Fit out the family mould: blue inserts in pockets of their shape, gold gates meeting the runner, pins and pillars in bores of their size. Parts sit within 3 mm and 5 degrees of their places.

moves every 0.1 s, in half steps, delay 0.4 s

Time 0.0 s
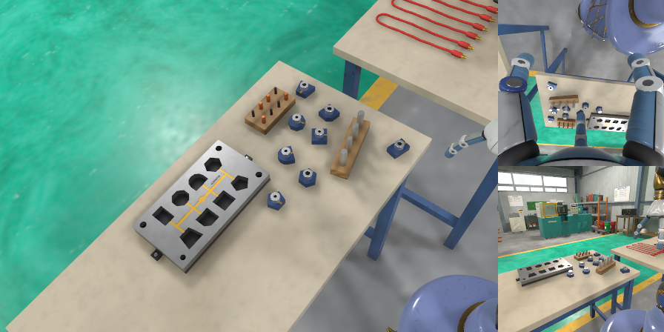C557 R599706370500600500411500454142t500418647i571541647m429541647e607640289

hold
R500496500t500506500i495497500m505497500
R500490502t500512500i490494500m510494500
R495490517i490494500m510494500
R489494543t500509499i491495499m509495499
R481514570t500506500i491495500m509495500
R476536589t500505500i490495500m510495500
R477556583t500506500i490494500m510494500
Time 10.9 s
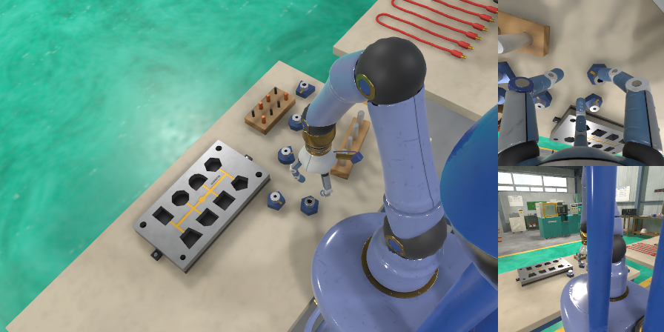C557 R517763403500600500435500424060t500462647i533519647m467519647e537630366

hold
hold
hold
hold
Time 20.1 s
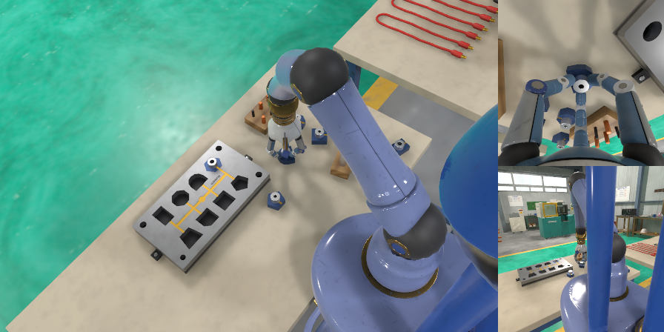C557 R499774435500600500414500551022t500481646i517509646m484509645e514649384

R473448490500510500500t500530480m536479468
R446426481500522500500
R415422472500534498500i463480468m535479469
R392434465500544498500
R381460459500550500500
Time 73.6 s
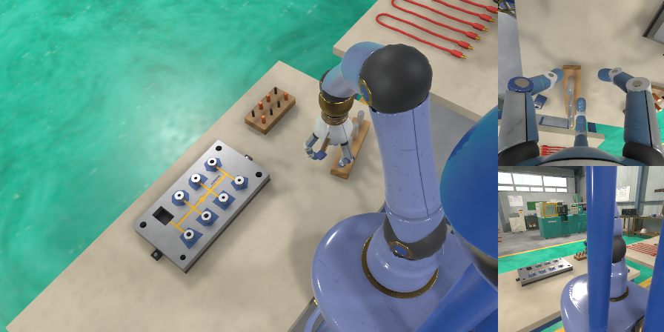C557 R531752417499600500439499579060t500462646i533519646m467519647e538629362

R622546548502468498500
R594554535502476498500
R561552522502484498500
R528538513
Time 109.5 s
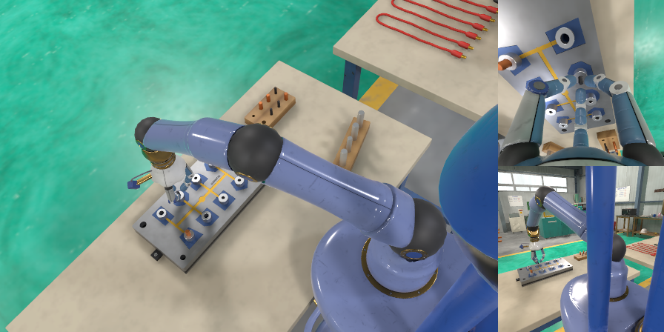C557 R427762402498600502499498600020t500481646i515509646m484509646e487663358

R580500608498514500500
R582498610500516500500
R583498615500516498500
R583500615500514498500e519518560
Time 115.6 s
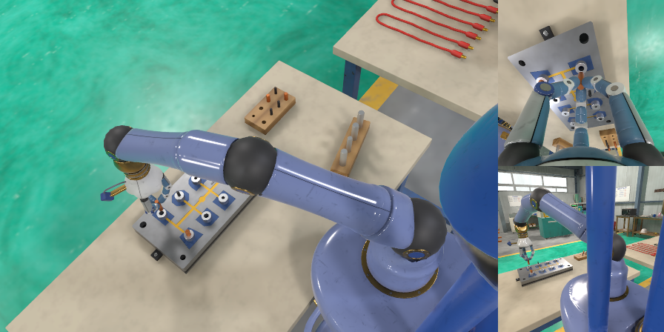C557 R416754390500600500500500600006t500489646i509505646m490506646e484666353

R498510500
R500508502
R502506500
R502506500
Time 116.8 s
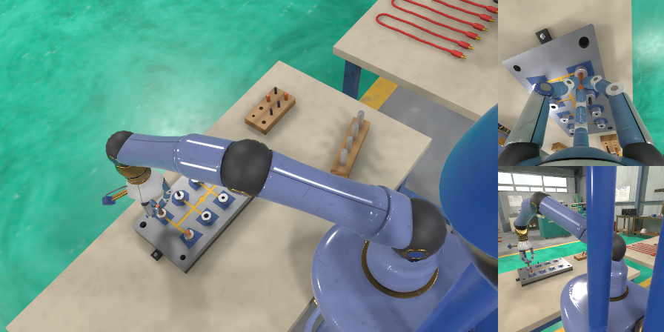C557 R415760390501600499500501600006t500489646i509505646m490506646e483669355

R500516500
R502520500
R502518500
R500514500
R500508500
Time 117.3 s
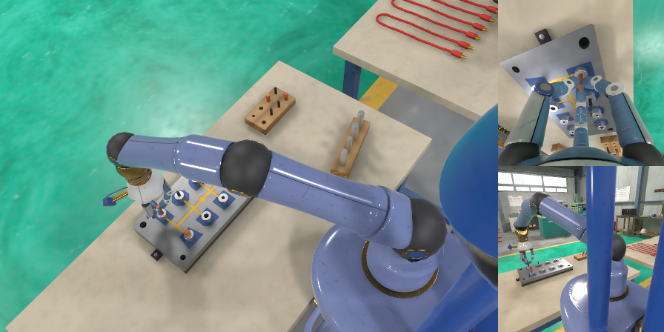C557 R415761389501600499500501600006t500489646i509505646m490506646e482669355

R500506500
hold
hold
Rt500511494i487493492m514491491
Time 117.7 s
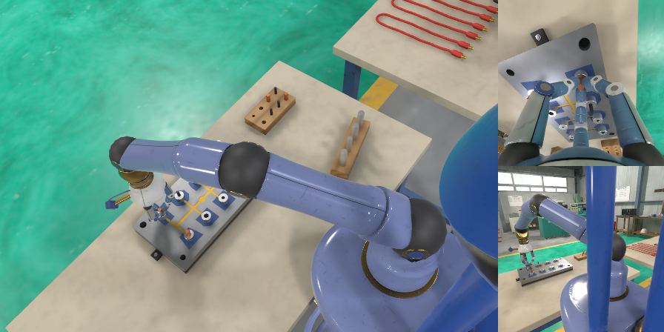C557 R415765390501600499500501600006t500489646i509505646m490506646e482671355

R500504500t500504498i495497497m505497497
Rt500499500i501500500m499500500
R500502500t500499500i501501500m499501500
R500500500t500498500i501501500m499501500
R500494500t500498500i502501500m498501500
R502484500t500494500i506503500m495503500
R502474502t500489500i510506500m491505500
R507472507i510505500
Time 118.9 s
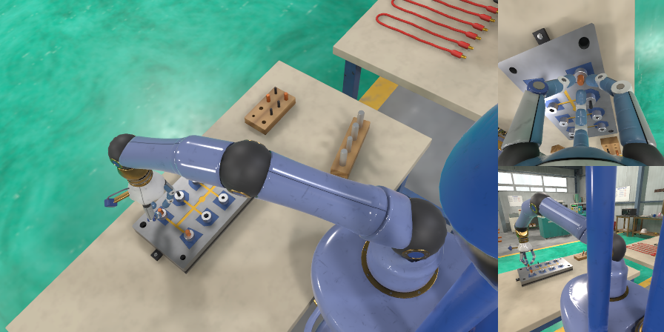C557 R415762390500600499500501600024t500479647i517510646m482510647e482670355

R579500604500508500500e524484542
R582498606500508500500
R584498609500510498500
R582500608500510498500
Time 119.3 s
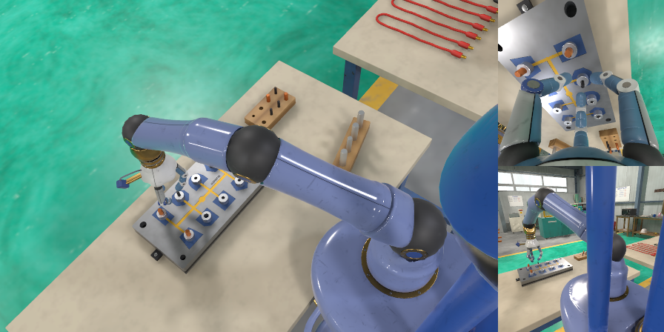C557 R424759402500600499503501600033t500475647i522512647m479512647e486665359

R582500608500508500500
R582500608502508500500
R582500608502508500500
R582500608502508500500
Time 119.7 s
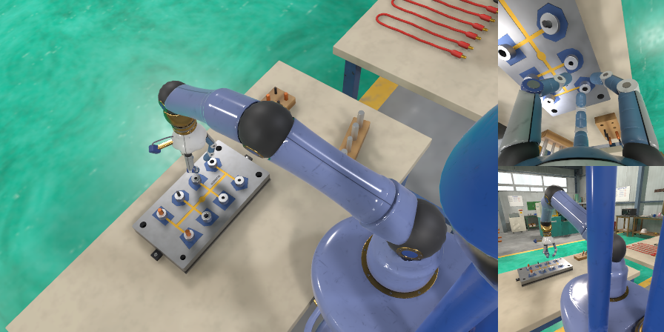C557 R442759424500600499510501600033t500475647i521512647m479512647e491662369

R582500608500510500500
R582500608500510500500
R582504608502508500500
R579508604502508500500
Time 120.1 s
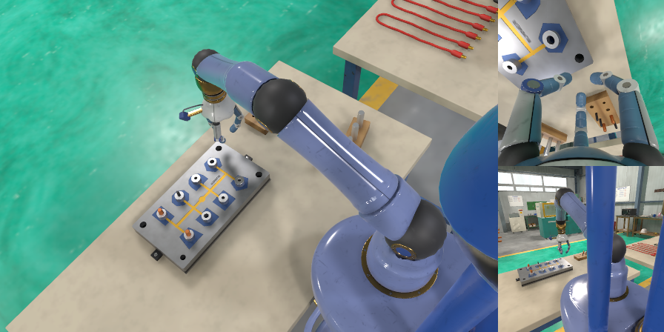C557 R460759447500600499515501599033t500475647i521512647m479512647e498663382

R574512597502508500500
R555516574502506500500
R535516546502504500500
R517510521
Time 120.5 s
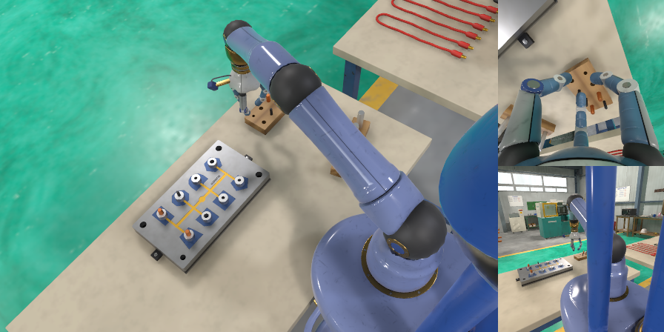C557 R477759470500600499522501598033t500475647i521512647m479512647e505670396

R505506507
R500502502
hold
hold
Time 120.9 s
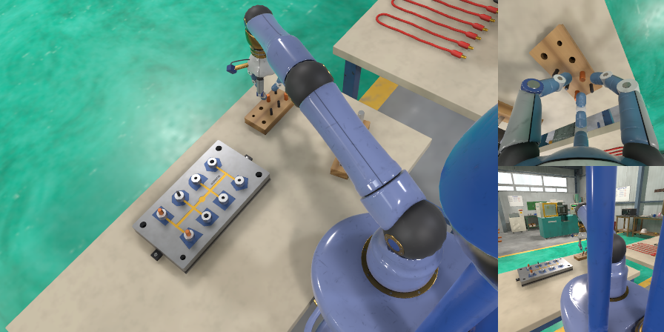C557 R488762483500600499526501597033t500475647i521512647m479512647e512680408

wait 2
R500508498t500505500i496498500m505497500
R502518498
R502524498t500505500i496498500
R502526500t500505500i496497500m505497500
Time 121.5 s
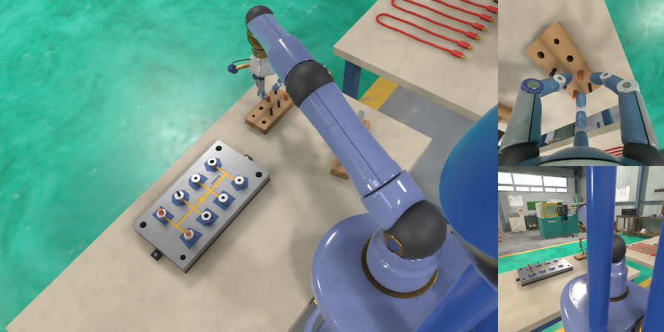C557 R488763484500600500526500597033t500475647i521512647m479512647e513681408

R500520500t500505500i496497500m505497500
R500514500t500505500i496497500m505497500
R500506500t500505500i495498500m505497500
Rt500505500i495498500m505497500
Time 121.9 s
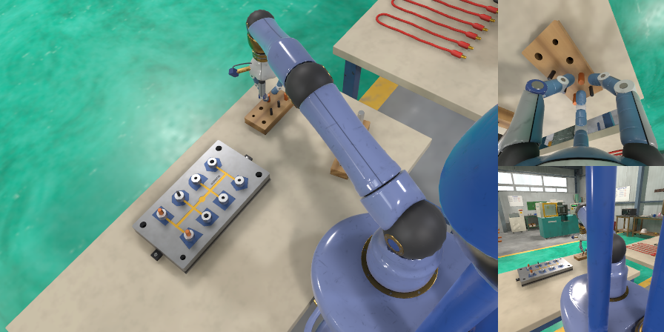C557 R488767483500600500526500597024t500481647i518511647m483510647e512681409

Rt500505500i495498500m505497500
R500498500i495497500m501499500
R500490500t500505497i493496496m508495495
R500478500t500511494i486492491m515491490
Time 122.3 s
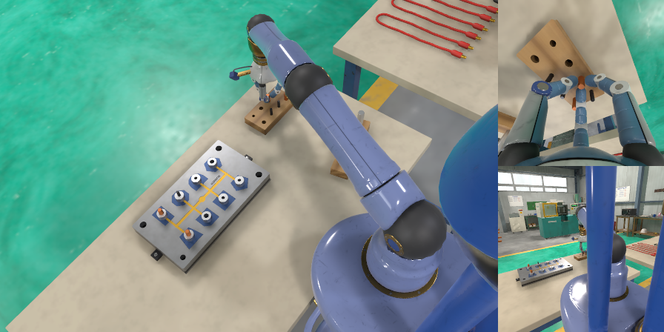C557 R488769483500600500526500597012t500487647i513508647m489507647e512683409

R500450500t500513492i484490488m518490488
R500428498t500510494i488492491m514492491
R496428489i488492492
R490446476500498500500
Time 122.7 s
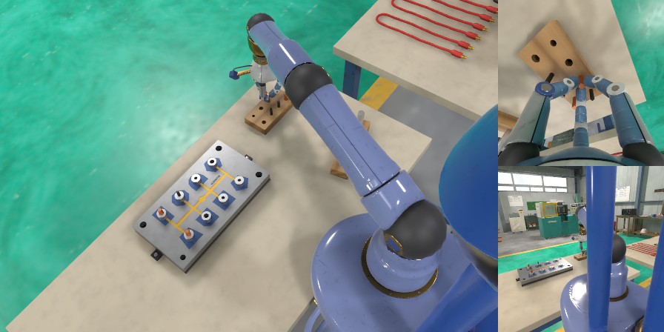C557 R488768483500600500526500597008t500489647i511507647m490506647e512683409

R477470444498494500500t500511494i487492492m514492491e477446452
R462488411498490498500
R451496387500488498500i486492491m515492490
R449498376500488500500t500513493i484490490m517491489
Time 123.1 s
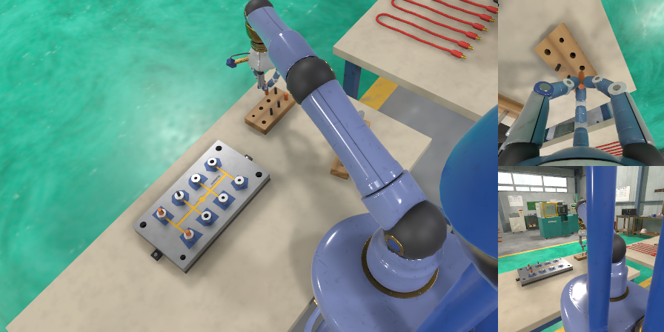C557 R488755482499600500525500597006t500489646i511506646m491505646e513676407

R448498372498488500500t500514492i483489489m518490488
R448498372498486498500
R446498372498486498500
R445500374498488500500
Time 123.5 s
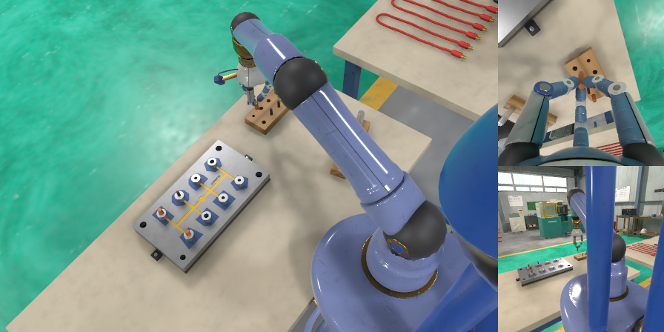C557 R479753463500600501518499598006t500489646i511506646m491505646e507663394

R447500374498486500500
R447500374498486500500
R447498374498488500500
R447500374498488500500
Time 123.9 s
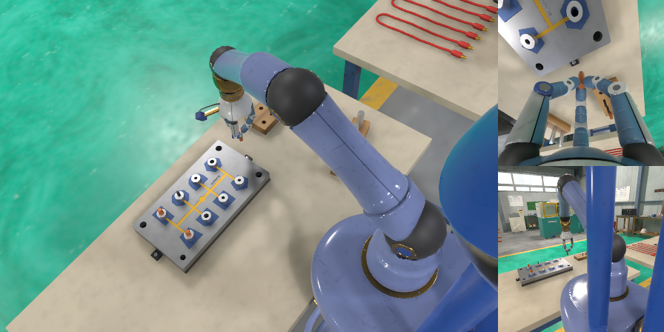C557 R468752436500600501509499600006t500489646i511506646m491505646e505651376

R449504378500488500500
R452506385500488500500
R463506413498490500500
R478506448498494500500
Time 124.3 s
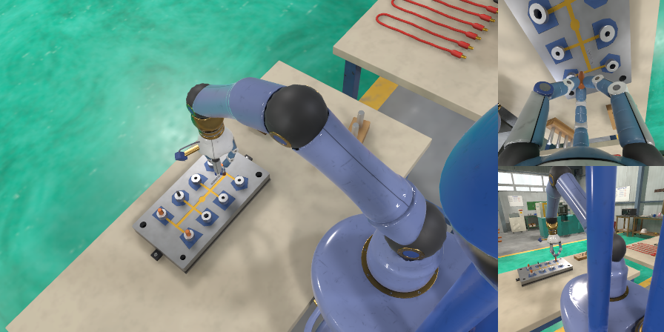C557 R456752409500600500499500600006t500489646i511506646m491505646e504645362

R490504476
R495502491
hold
hold
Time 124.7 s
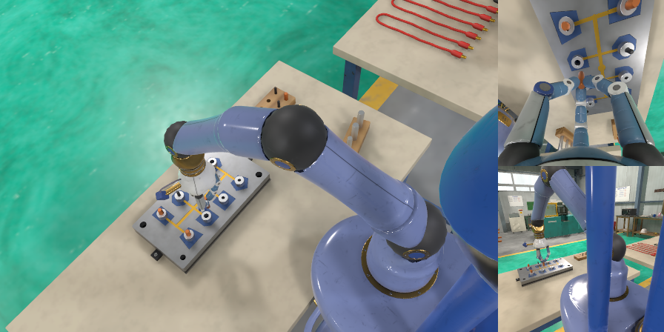C557 R447754388500600500492500600006t500489646i511506646m491505646e502644351

hold
hold
hold
R500506500500500502500
R500510498
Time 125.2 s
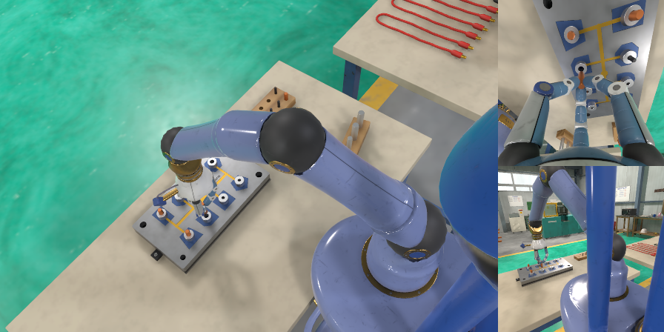C557 R446754386500600500491500600006t500489646i511506646m491505646e502645350

R500512498500500502500
R500514498500500502500
R502512498
R502508500
R500506500
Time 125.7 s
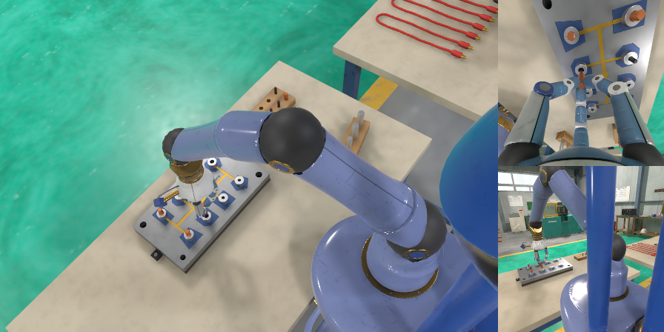C557 R446756386499600500491500600006t500489646i511506646m491505646e502645350

R500506500
R500506500
R500504500
R500502500
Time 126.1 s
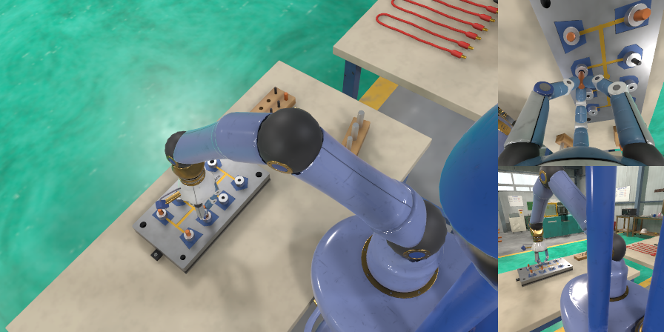C557 R446758386498600500491500600006t500489646i511506646m491505646e501645351

hold
hold
R500504500
R500510500
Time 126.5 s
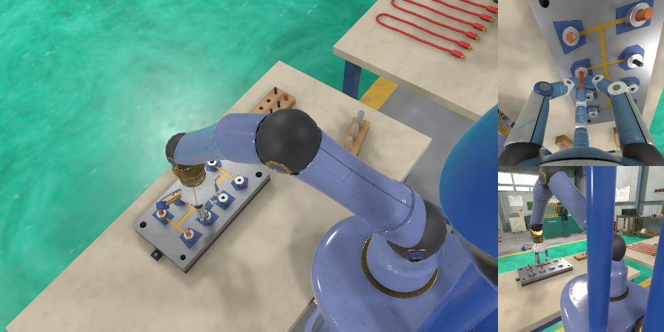C557 R446760386498600500491500600006t500489646i511506646m491505646e500646351

R500518500
R500520500
R500518500
R500512500
R502508500
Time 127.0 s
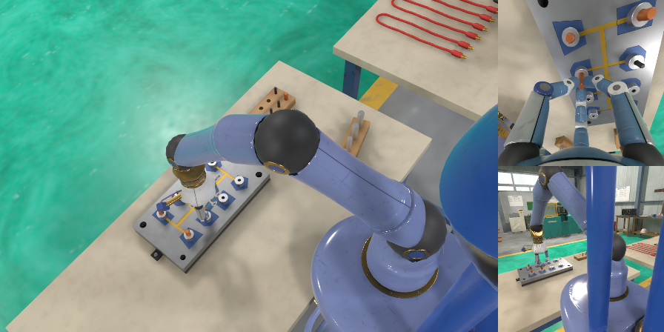C557 R446761386498600500491500600006t500489646i511506646m491505646e500647351

R502506500
R500504500
hold
hold
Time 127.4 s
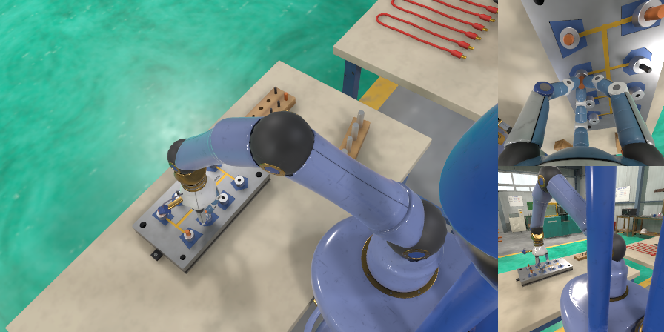C557 R446765386498600500491500600006t500489646i511506646m491505646e498648352

Rt500511495i486492492m513492492
R500502500t500504499i495497498m505497498
Rt500499500i501500500m499500500
R500500500t500499500i501501500m499501500
R500498500t500498499i502501499m499501499
R502494500t500498499m498501499
R502486502t500494500i505503500m494504500
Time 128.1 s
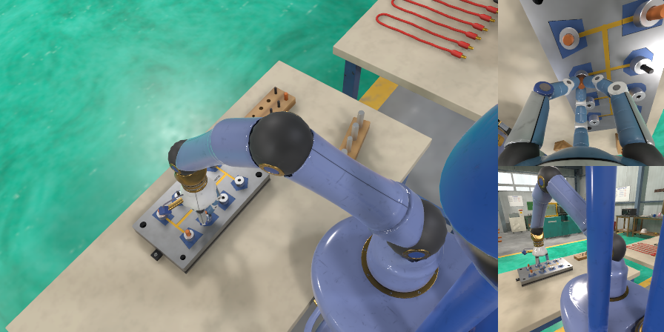C557 R446765386498600500491500600007t500489646i511506646m491505647e497649352

R503474507t500491500i508504500m491505500e509490491
R512458528t500492501i506504501
R524450554
R540464590
R551484613
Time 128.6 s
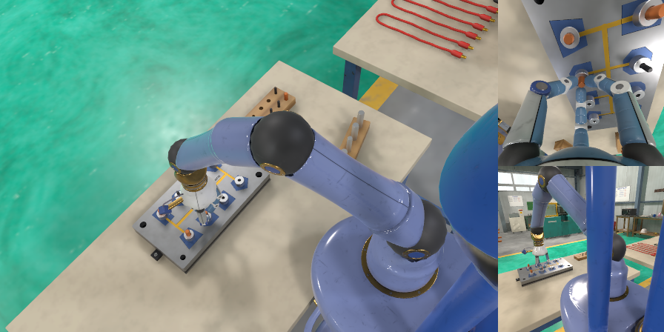C557 R446764386498600500491500600014t500485646i514508646m488507646e498648352

R555496624
R557498627
R559500627
R559500627
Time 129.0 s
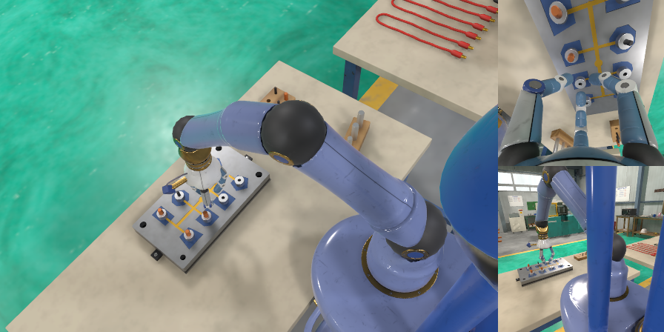C557 R451755397498600500491500600029t500477647i519512647m481511646e503645355

R557500627502500498500
R557500627
R556500629
R556500629
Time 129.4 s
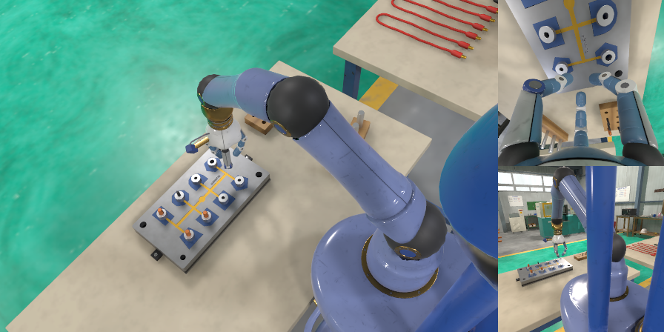C557 R463755423498600499491501600029t500477647i519512647m480511646e505647369

R558502629
R557508627
R555518622
R551526613502500498500
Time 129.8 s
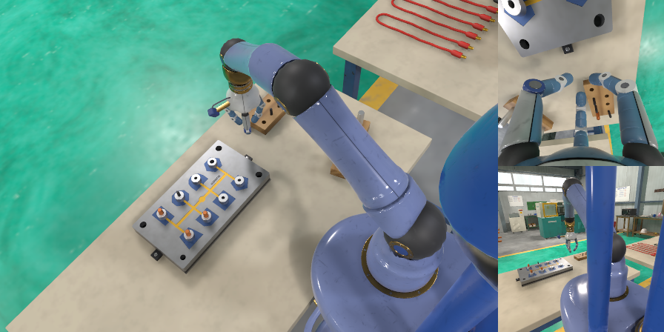C557 R475755450499600500491500600029t500477647i519512647m480511646e508655385

R539530587
R523530556502500500500
R510522528
R502512511
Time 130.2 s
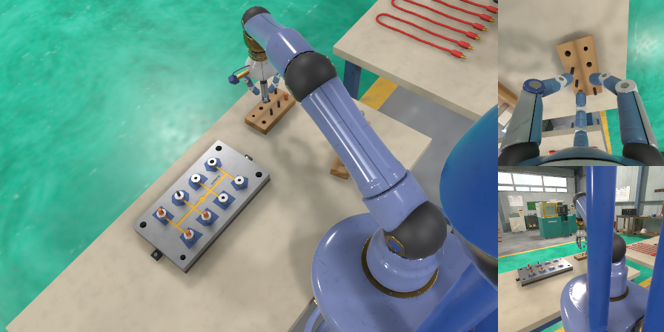C557 R488757477500600499491501600029t500477647i519512647m480511646e513670403

hold
hold
R498500500
hold
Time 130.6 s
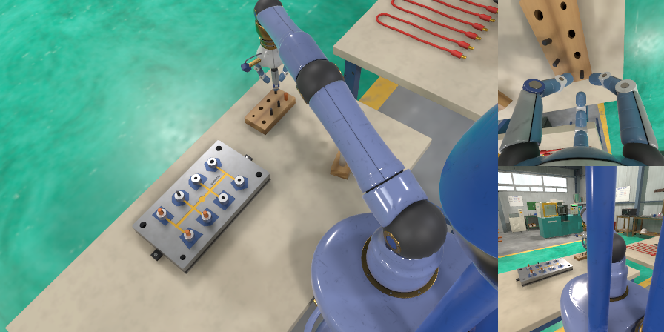C557 R494762490500600499491501600029t500477647i519512647m480511646e519686414

hold
hold
R500508498t500505500i496497500m503498501
R500518498
R500524498t500505500i496497500m504498500
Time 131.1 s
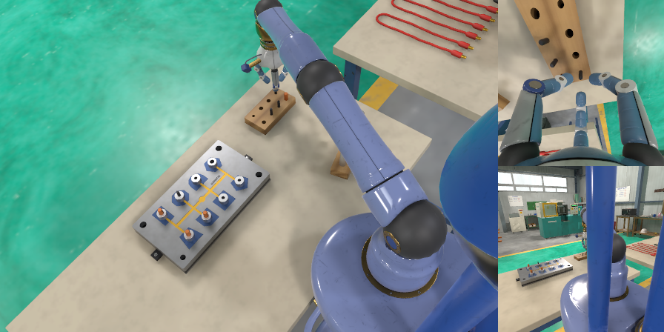C557 R494763490500600500491500600029t500477647i519512647m480511646e518686414

R500526500t500505500i496497500m505497500
R500522500t500505500i496497500m505497500
R500516500t500505500i495497500m505497500
Rt500505500i495498500m505497500
Rt500505500i495498500m505497500
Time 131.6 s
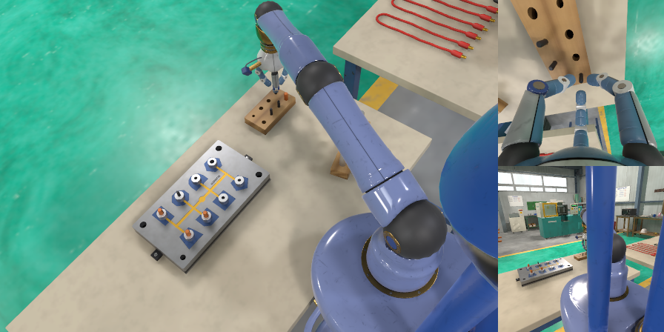C557 R494766490500600500491500600021t500482647i516509647m483510647e518687414

Rt500505500i495497500m505497500
R500498500t500506500i495497500m505497500
R500490500t500504498i495497497m505497497
R500478500t500508495i489494492m512493492
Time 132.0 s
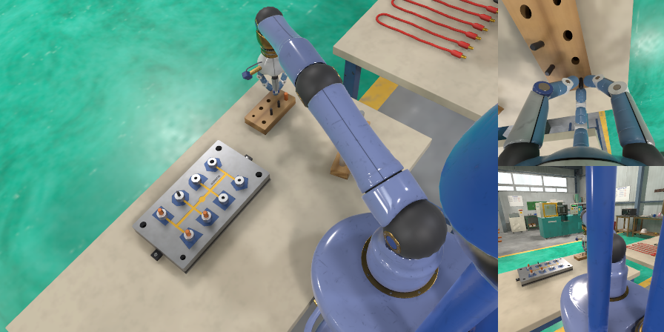C557 R494770490500600500491500600010t500488647i511506647m488507647e518689414

R500450498t500512491i483490487m517490487
R499428492t500513492m517490488
R488428472500498500500i484491490
R479444444498494500500m516491489
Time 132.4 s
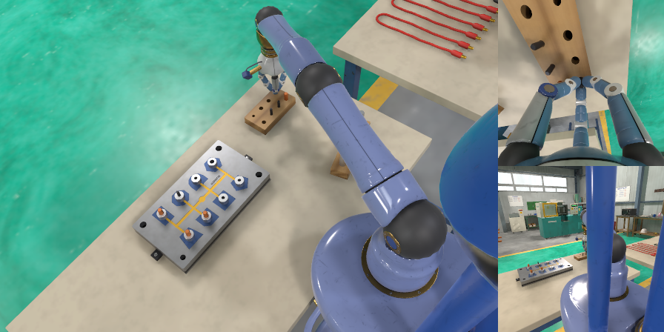C557 R494769490500600500491500600004t500491648i509506648m490506648e518688414

R466468411498490500500e467410430
R455486388500488500500
R449496374500486500500
R450498370498486498500
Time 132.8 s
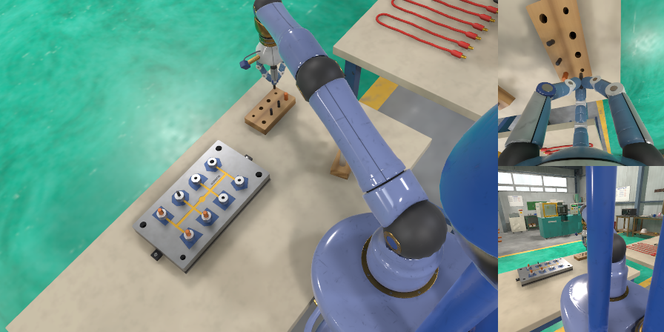C557 R493757488500600501491499600002t500491646i508505646m491504647e518679411

R450500370498486498500
R448500370498486498500
R448500370498486500500
R448498370498486500500
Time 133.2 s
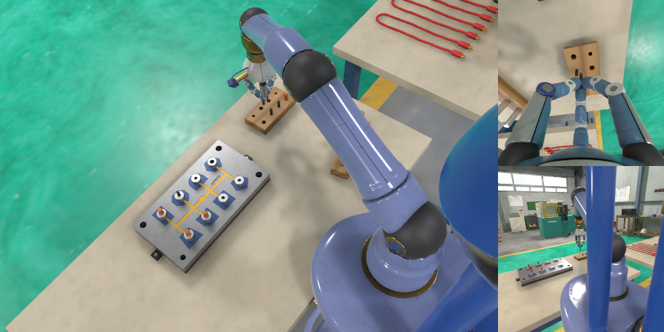C557 R484752466499600501482499598002t500492646i508505646m491504646e511660394

R450500372498486500500
R448502372498486500500
R451504377498486500500
R454504385498488498500
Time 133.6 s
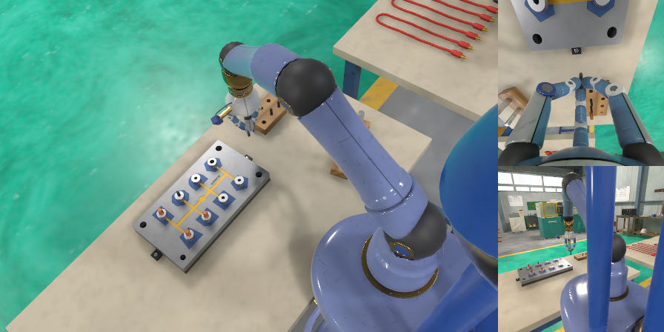C557 R473753439500600501472499596002t500492646i508505646m491504646e509649377

R465506413498490498500
R479506444498494500500
R490506474
hold
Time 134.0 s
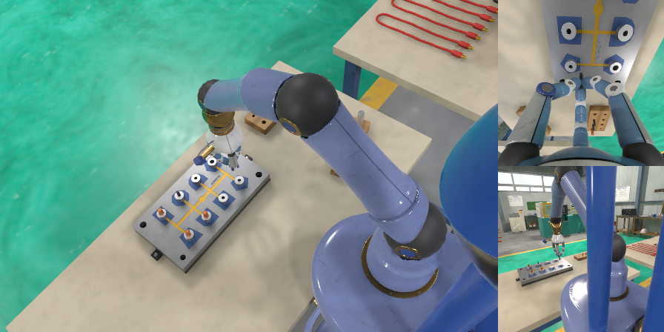C557 R462753412499600501462499593002t500492646i508505646m491504646e508643364

hold
Ri485491490m517492490
hold
R500500500500498500500
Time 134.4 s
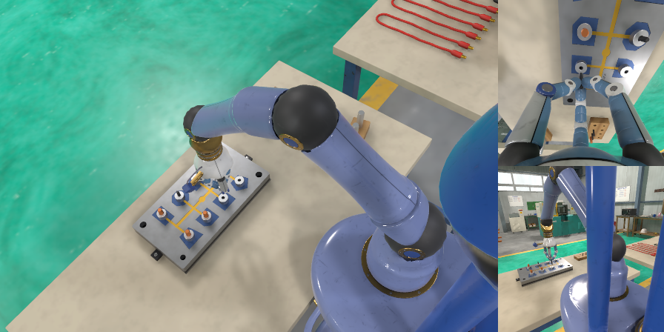C557 R456754399500600500458500591002t500492646i508505646m491504646e507642358

hold
hold
R501504496502500502500
R499510494504500503500
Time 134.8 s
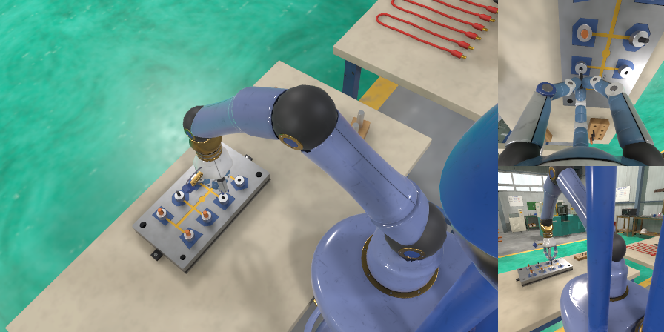C557 R456754399500600500458500591002t500492646i508505646m491505647e507642358

R499514494
R499514496502500500500
R498510500
R500508500
